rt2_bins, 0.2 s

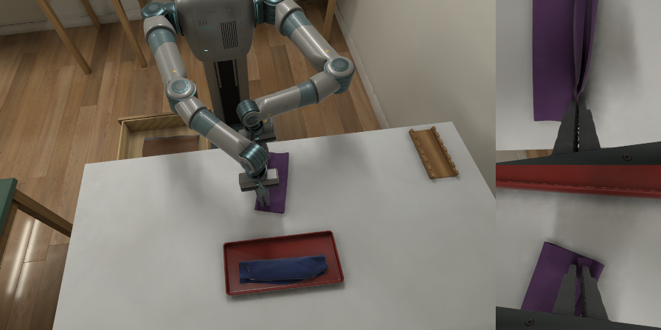R 794 99 879, 14 11 -98, -4 -99 -12, 9. L 605 129 885, 9 21 -97, -4 -98 -21, 3. Base. Camera 1255 46 1934, -51 1 -86, 11 99 -6

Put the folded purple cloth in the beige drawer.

0 128 126 128 127 128 128 244 128 128 128 128 128 128 255 128 128 128
